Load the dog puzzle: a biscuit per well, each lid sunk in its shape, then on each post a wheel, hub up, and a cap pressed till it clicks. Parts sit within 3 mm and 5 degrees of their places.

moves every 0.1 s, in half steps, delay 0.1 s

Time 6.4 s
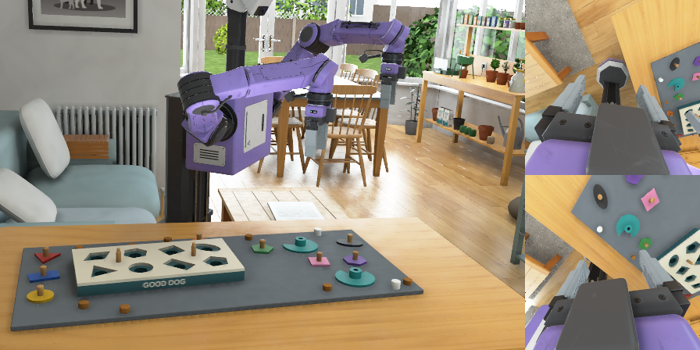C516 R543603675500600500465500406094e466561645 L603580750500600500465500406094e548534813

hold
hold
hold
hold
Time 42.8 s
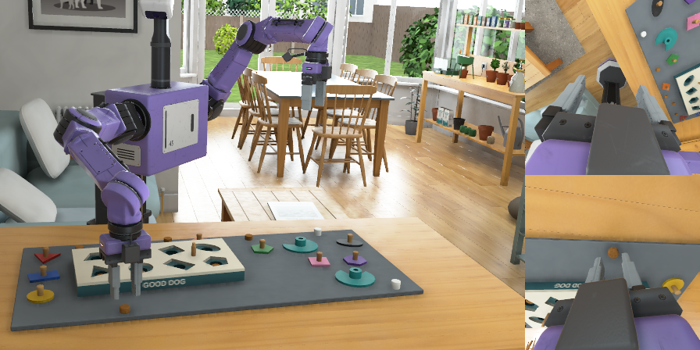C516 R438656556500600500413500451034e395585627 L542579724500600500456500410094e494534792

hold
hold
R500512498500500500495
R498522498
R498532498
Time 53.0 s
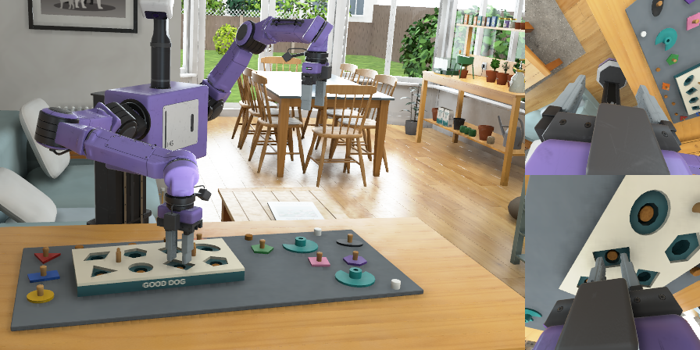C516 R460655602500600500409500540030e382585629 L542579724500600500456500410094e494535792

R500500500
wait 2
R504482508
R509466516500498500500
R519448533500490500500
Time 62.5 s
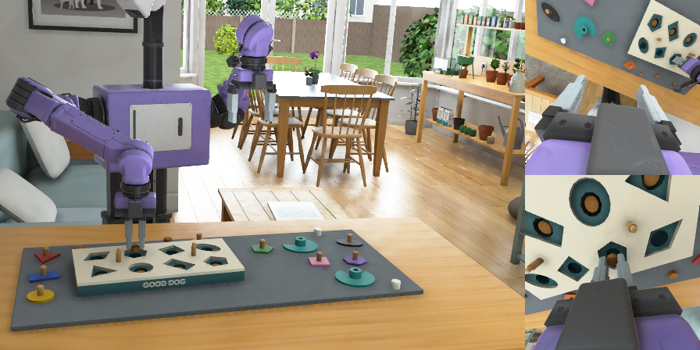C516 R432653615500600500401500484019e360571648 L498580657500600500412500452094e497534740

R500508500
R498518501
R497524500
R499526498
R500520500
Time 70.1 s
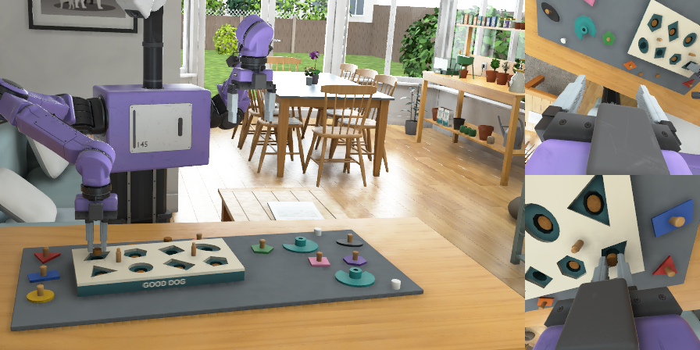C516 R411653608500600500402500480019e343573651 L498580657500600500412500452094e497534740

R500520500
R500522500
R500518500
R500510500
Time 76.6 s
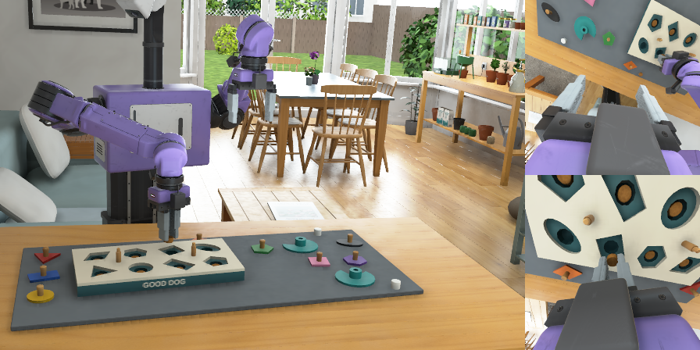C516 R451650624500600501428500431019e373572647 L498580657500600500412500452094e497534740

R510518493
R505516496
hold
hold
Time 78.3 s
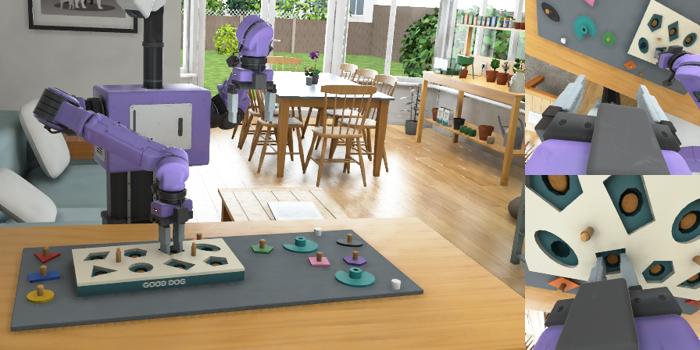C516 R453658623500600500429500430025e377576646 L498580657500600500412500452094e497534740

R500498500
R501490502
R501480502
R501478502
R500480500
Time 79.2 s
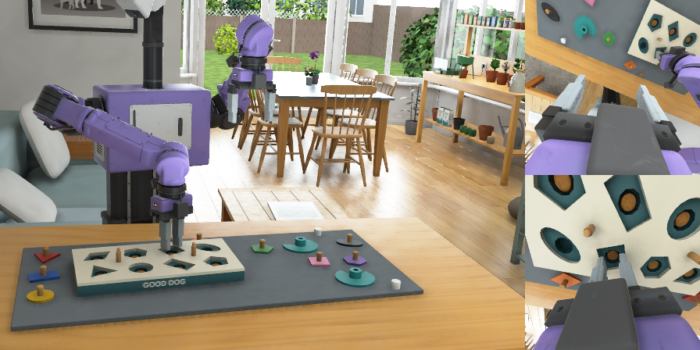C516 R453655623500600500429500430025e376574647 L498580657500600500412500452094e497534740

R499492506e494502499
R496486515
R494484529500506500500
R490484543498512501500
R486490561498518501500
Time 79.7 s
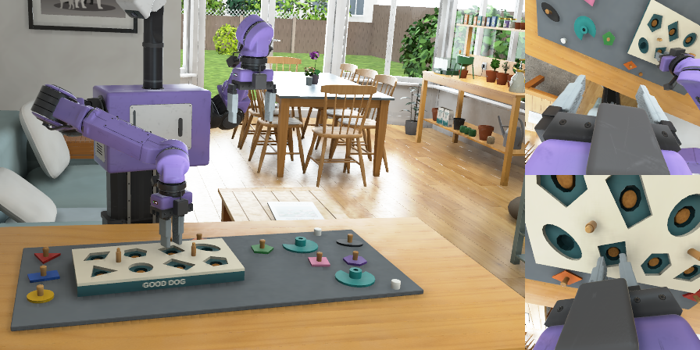C516 R452653625500600500428500431025e375573647 L498580657500600500412500452094e497535740

R483494578500524500508e479470508
R479498601500526500500e477466510
R475500616503528500500e478464511
R474504612501528502500e485464514
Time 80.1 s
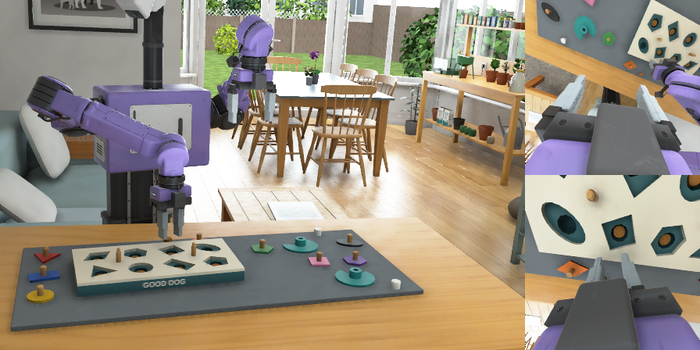C516 R450652636500600499421500439033e372569648 L498580657500600500412500452094e497535740

R478508597503530500500e492470513
R484510572500530500500e498476511
R490512553500528500500
R492514536501524502500
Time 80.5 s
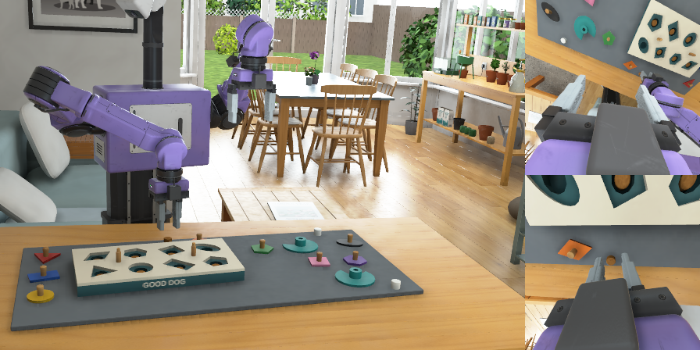C516 R447653652500600499412500453033e370563650 L498580657500600500412500452094e497535740

R495516524503520500500
R497514512
R499512506
R498508501500502500500
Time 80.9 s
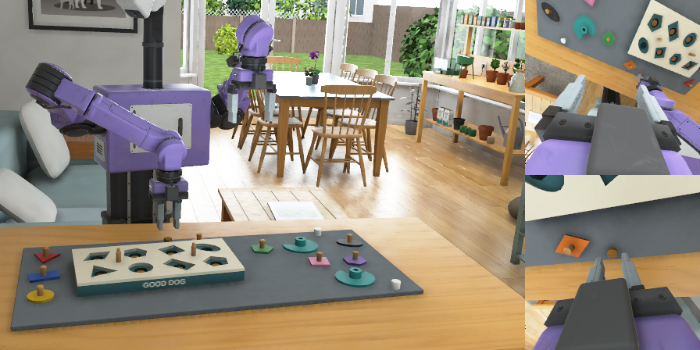C516 R446655657500600500407500464033e371562651 L498580657500600500412500452094e497534740

R500506500
R500502500
hold
hold
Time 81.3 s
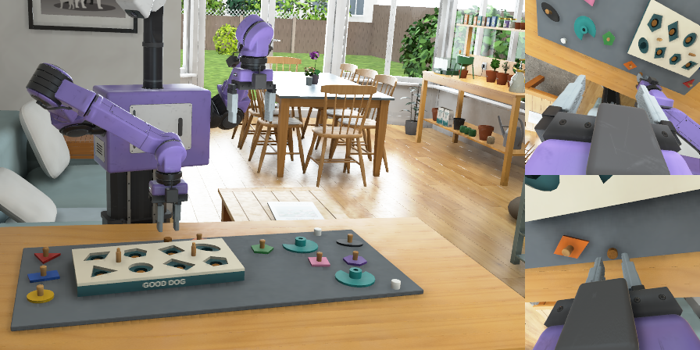C516 R446657657500600500407500464033e372562651 L498580657500600500412500452094e497534740

R500510500500500500495
R501522502
R501532502
R501532502
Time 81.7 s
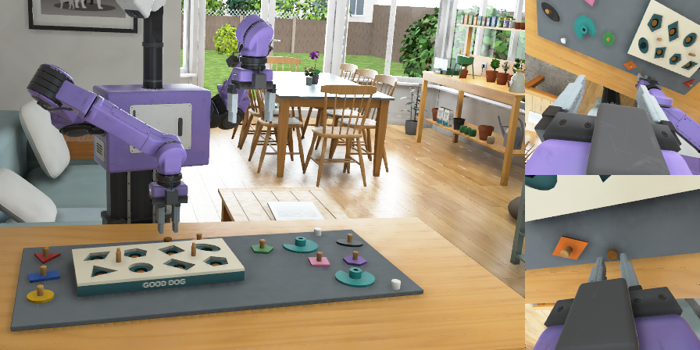C516 R446659657500600500407500465028e373563651 L498580657500600500412500452094e497534740

R500526500
R500520500500500500495e502514493
R500512500
R500508500499500498495
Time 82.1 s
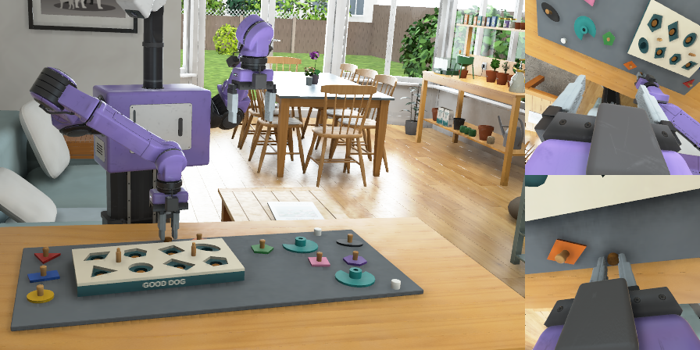C516 R446663657500600500407500464023e374564650 L498580657500600500412500452094e497534740

hold
R500504500500500500496
hold
hold
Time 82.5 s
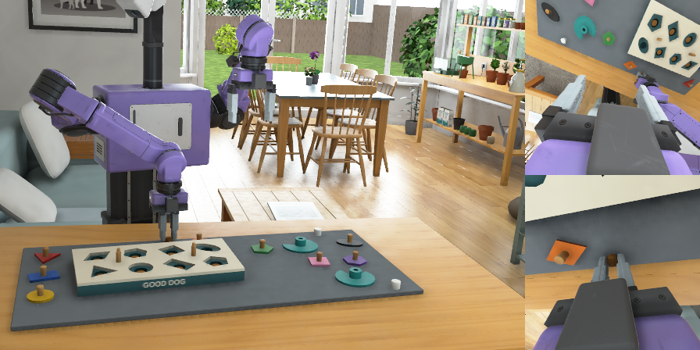C516 R446663657500600500406500465020e374565650 L498580657500600500412500452094e497534740

hold
R499500498 L500502500
R504486495 L503508508
R512468489 L506518518
R523450478500508500500 L510530537
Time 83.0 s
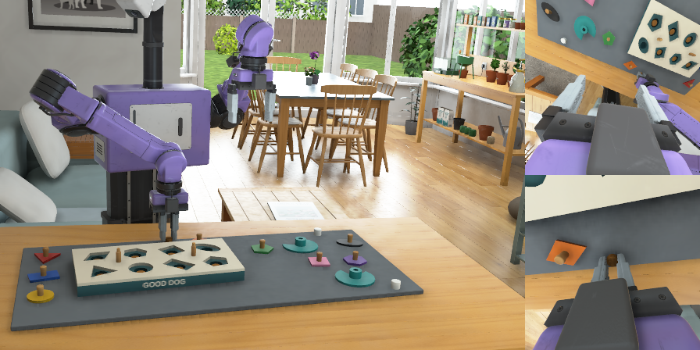C516 R446663657500600500407500464020e374565650 L498580657500600500412500452094e497534740

R536440468500518500500 L517538555
R551442454500530500500e528486511 L523546578
R567448442500538500500e544496509 L529552596
R583462425500544500500e566510508 L534558615e550488610
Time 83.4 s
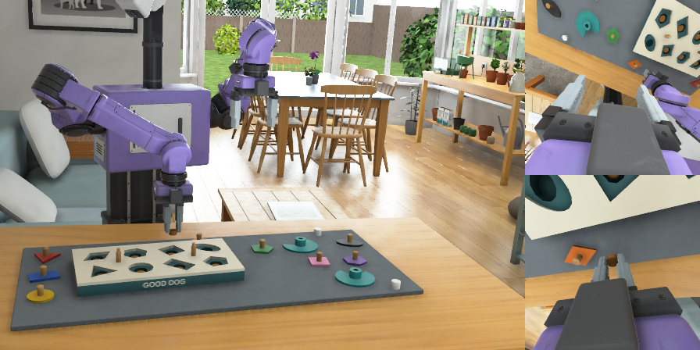C516 R452654651500600500403500474020e377562652 L501586666500600500412500452094e502531752

R598474414500546500500e583520510 L537560625e573506620
R593488417499548498500e587528512 L540562633e598532624
R581496429499548498500e580530513 L541564634e614560625
R562506446497548500500e565528513 L541564634e618586624
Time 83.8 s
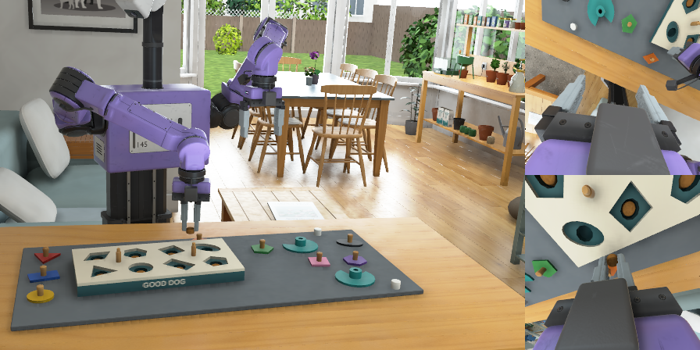C516 R464649640499600501400499496020e388565653 L506595683500600499413500452094e511531767

R546512458497546500500 L538562634e613610620
R528516471499540498500 L535558624e600624610
R518516481499532498500 L532554609e584632595
R507516490 L526550588e563624573
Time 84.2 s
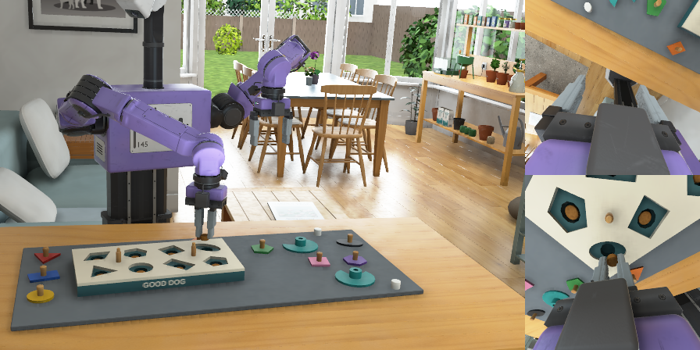C516 R473651631499600500403499524020e398569655 L513606707500600499412499452094e533552791

R504516495 L521544567e545608554
L515534546e531584534
L510522530e520558520
L505512516
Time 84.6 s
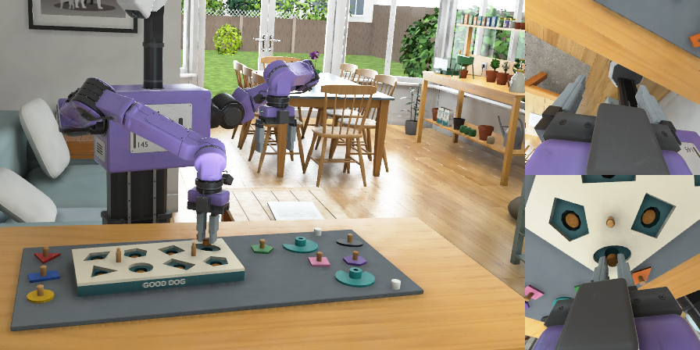C516 R474653630500600500404500530020e399571655 L516613717500600499412499452094e540568798

hold
hold
hold
R500510500
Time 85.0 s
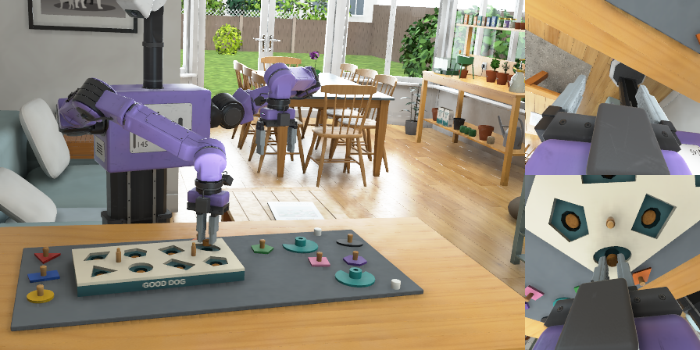C516 R474653630500600500404500530020e399571655 L516614719500600500412500452094e540570799

R500518500
R500524500
R500524500
R500520500
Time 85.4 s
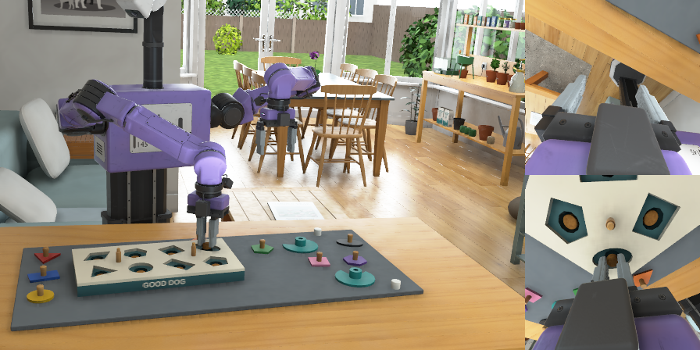C516 R474656630500600500404500530020e399572655 L517614719500600500412500452094e540569799

R499516498 L500500500
hold
R500504500500500500510
R500502500500500500506
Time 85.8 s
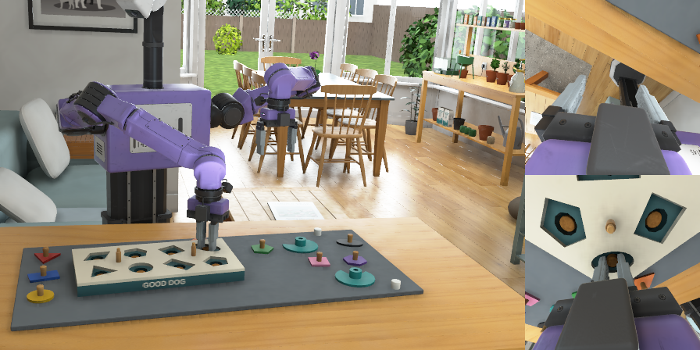C516 R474658630500600500404500530027e400573655 L517614719500600500412500452094e540569799

hold
hold
R500498500
R498490501
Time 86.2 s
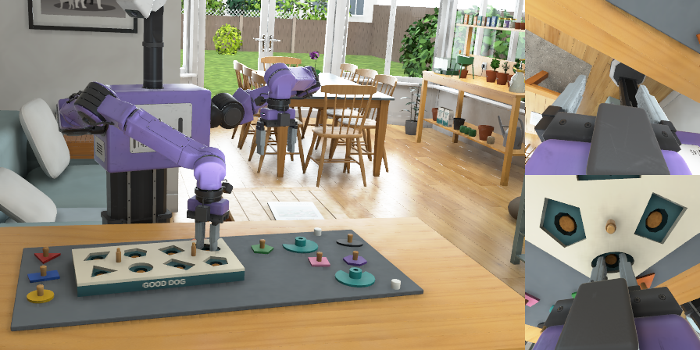C516 R474659630500600500404500530026e400573655 L517614719500600500412500452094e540569799

R498480501
R500478500
R500480500
hold
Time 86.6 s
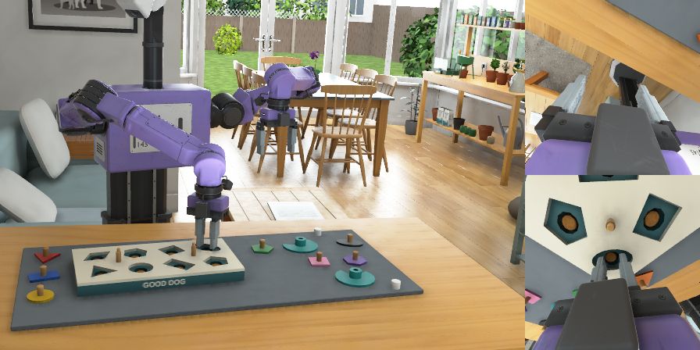C516 R474656630500600500404500530026e400571655 L517614719500600500412500452094e540569799

hold
hold
hold
R499496498491500502474
R499494496484500505500
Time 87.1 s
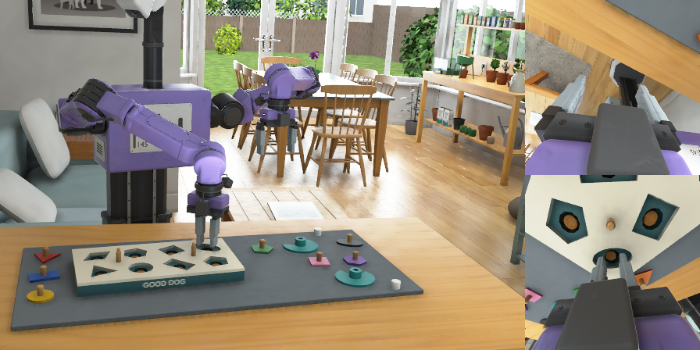C516 R474655630500600500404500530025e400571655 L517614719500600500412500452094e540569799

R498492494470500507500
R498490491463500510500
R497490492458500511500e528464534
R498490491457500512500e534468539
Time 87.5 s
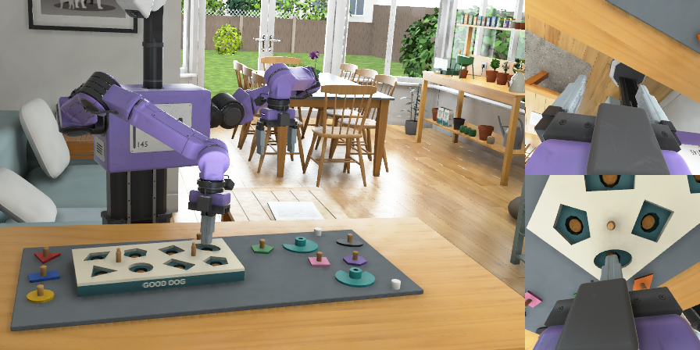C516 R474654629495598482404500530000e403565659 L517614719500600500412500452094e540569799

R498490491455500514500e538472544
R500492493457500512500
R500494497461500512500
R502496499470500510500
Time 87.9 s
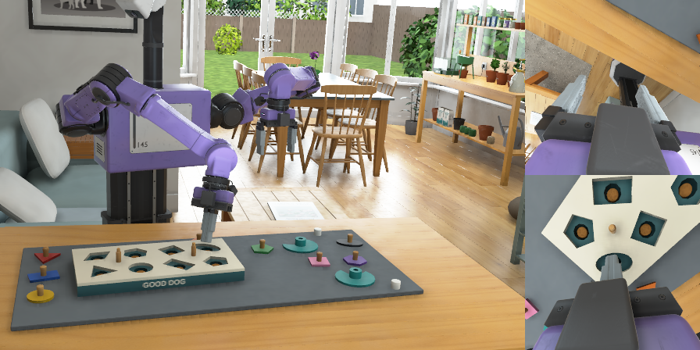C516 R474652628488591460404500530000e409561666 L517614719500600500412500452094e540570799

R501512502
R501528502 L500500500
R498536501
R500532500
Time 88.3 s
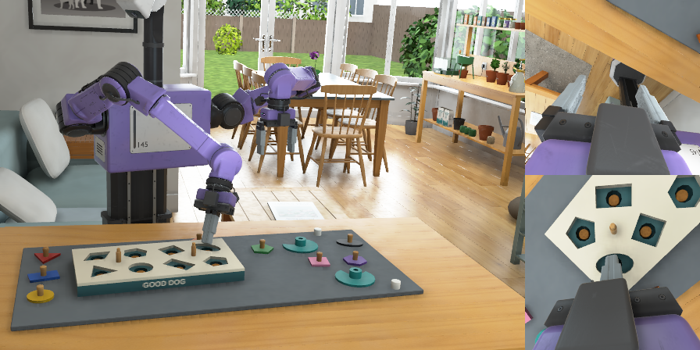C516 R474655628485587453405500530000e413562669 L517614719500600500412500452094e540570799

R499520498
R500512500
hold
R498504501
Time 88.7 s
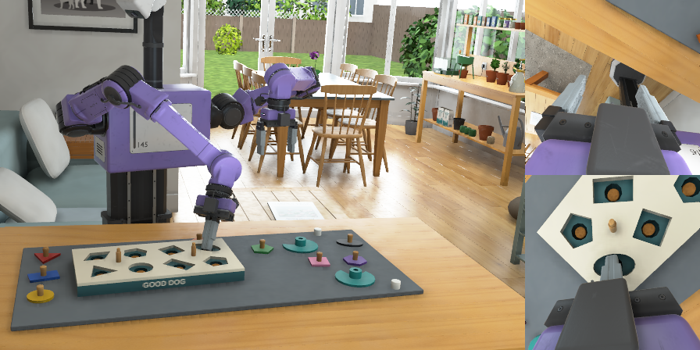C516 R474658628485587453405500530000e414563669 L517614719500600500412500452094e540570799

hold
R497504502500500500500
hold
R495504504
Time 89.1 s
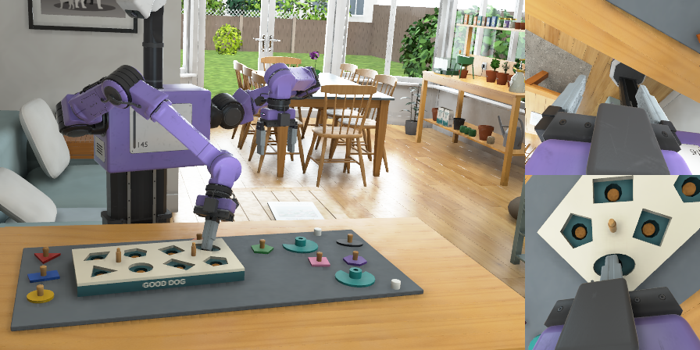C516 R474658628485587452405500530000e414563670 L517614719500600500412500452094e540570799

hold
R497502502
R497494500
R497484500e491494494
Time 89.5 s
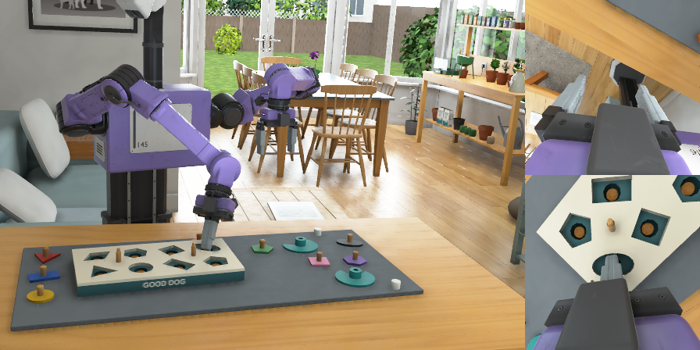C516 R473658628485587452404500530000e414563670 L517614719500600500412500452094e540570799

R499470498
R500460500502500499500
R501466502514500495500
R501476504528500491530
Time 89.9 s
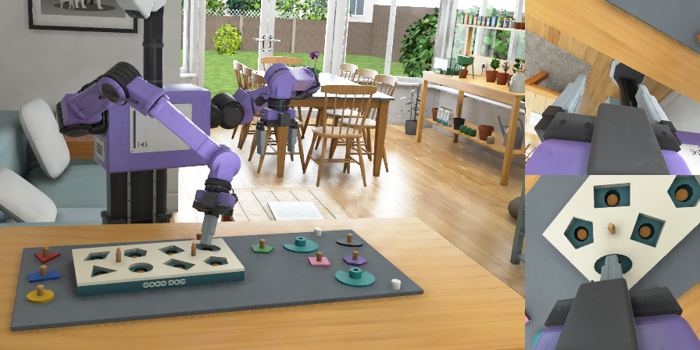C516 R473653628486587454404500530000e411560669 L517614719500600500412500452094e540570799

R502490506542500489500
R501498504548500487500
R501504504549500486500
R502506506548500484500e459542448
